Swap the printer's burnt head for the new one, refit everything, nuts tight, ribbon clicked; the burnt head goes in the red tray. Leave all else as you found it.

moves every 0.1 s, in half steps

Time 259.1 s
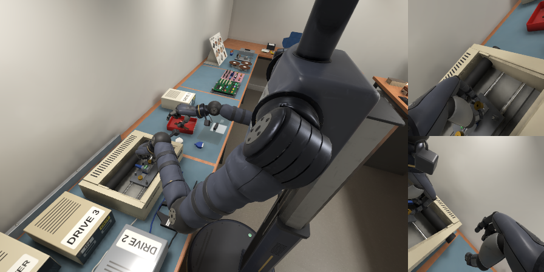C540 R477649449444582511417444498032t515515624i515579625m506543574r490541566l479539559e602629433 L454675404500600500581500441007t516469624i517440626m506455563r490457556l478458551e502626313

L502500499
L501504497
L501506497
L499508498
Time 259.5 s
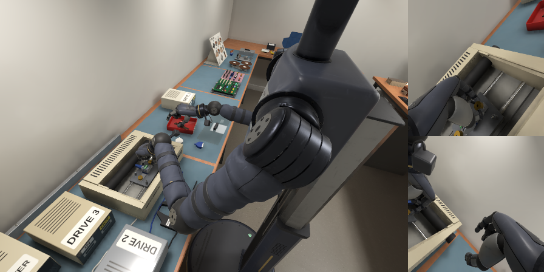C540 R477649449444582511417444498032t515515624i515579625m506543574r490541566l479539559e602629433 L454676403500600500581500441007t516469624i517440626m506455563r490457556l478458551e502627313

L500508500t503485496
L500508500
L502508499
L502508499
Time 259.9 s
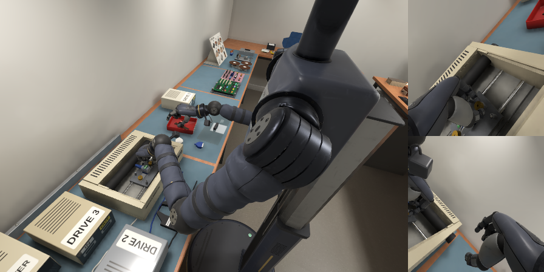C540 R477649449444582511417444498032t515514624i515579625m506543574r490541566l479539559e602629433 L454678403500600500581500441007t517469624i517440626m506455563r490457556l478458551e503627313

hold
L500502500
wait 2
Lt501487497i501513496m500500501r500500501
Lt500501499i500500499m500500502l500500501
Lt500505500i500495500m500500503r500501502l500501502
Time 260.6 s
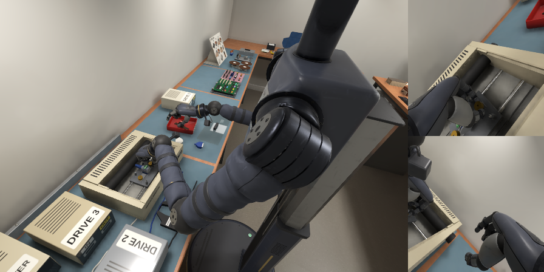C540 R477649449444582511417444498032t515515624i515579625m506543574r490541566l479539559e602629433 L454678403500600500581500441008t517470625i517440626m506455564r490457557l478458551e503627313

Lt501504500r500501502
Lt502503500i499497500m500500502r500501502l501501502
Lt503501500i498499500m500500502r500500502l501500502
Lr500500502
Lt501496500i499504500m500500502
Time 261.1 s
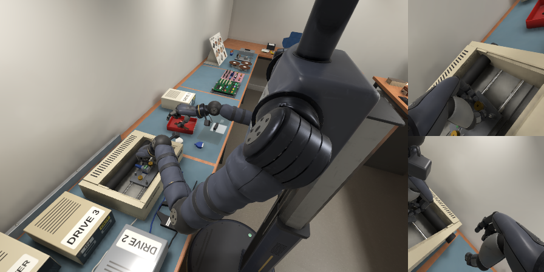C540 R477649449444582511417444498032t515515624i515579625m506543574r490541566l479539559e602629433 L454679403500600500581500441014t519474624i515435626m506455567r490458560l478459554e503627313

Lt500488498i501512498r500500501l500500501
Lt500482496i503519496r500500501
Lt496484496i503518495
Lm500500501
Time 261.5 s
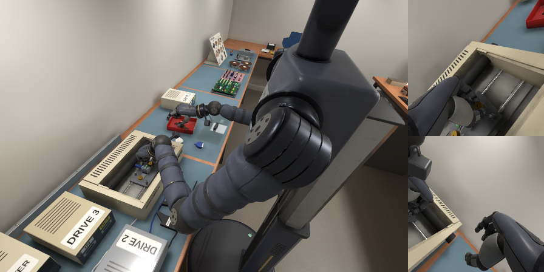C540 R477649449444582511417444498032t515514624i515579625m506543574r490541566l479539559e602629433 L454678403500600500581500441007t519469624i516440626m506455568r490458561l478459555e503627313

L500500500t496484496i503517494
Lt497483495i504517493l500500501
Lt497482495r500500501
Lt498481495
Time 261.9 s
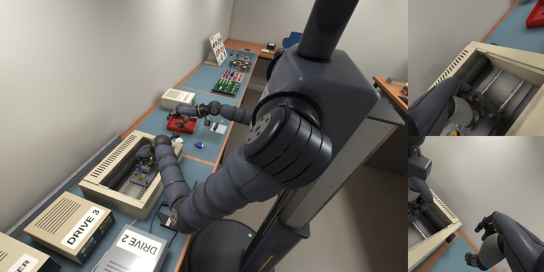C540 R477649449444582511417444498032t515514624i515579625m506543574r490541566l479539559e602629433 L454678403500600500581500441007t514470625i519441626m506455569r490458561l478459556e503627313

Lt499480495i501517494
Lt500479495i501517494
Lt502479496i501517495
Lt495495500i505502500
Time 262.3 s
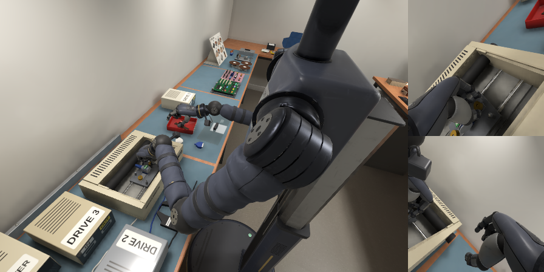C540 R477649449444582511417444498032t515514624i515579625m506543574r490541566l479539559e602629433 L455678403500600500581500441001t507467625i526446626m506455569r490458562l478459556e503627313

Lt495499499i505499500
Lt495500499i505497500
Lt498502499i502496500
Lt505505500i496493500
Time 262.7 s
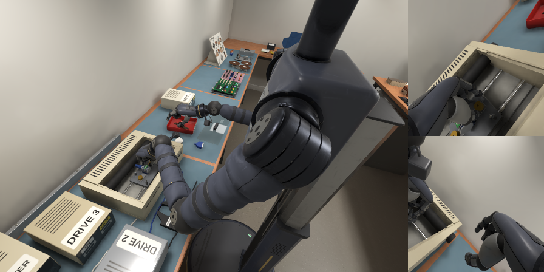C540 R477649449444582511417444498032t515515624i515579625m506543574r490541566l479539559e602629433 L454679403500600500581500441004t502468624i531443626m506455569r490458562l478459556e503627313

Lt512507500i488493500
Lt516505500i486494500
Lt512501500i490499500
Lt506492499i497508499
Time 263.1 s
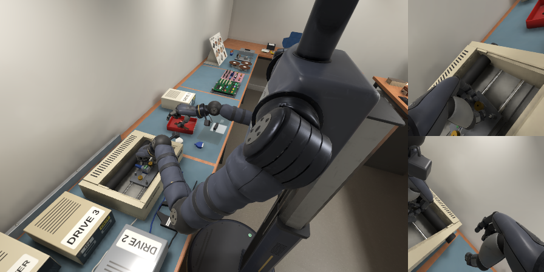C540 R477649449444582511417444498032t515515624i515579625m506543574r490541566l479539559e602629433 L454678403500600500581500441012t519473625i516436626m506455569r490458562l478459556e503627313

Lt501484497i501516497
Lt500482495i503519495
Lt496484496
hold
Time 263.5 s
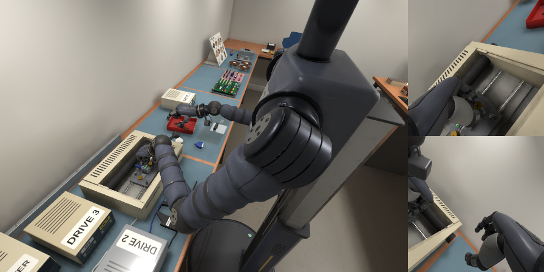C540 R477649449444582511417444498032t515515624i515579625m506543574r490541566l479539559e602629433 L454678403500600500581500441006t519469625i517441626m506455569r490458562l478459556e503627313

Lt496484495i502516494
Lt497482495i503517494
hold
Lt498481495
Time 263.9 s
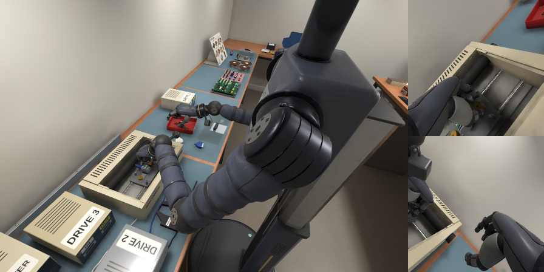C540 R477649449444582511417444498032t515515624i515579625m506543574r490541566l479539559e602629433 L455678403500600500581500441005t513469625i522443626m506455569r490458562l478459556e503627313

Lt500480495i500517493
Lt501480496i499517494
hold
Lt494498500i502498501
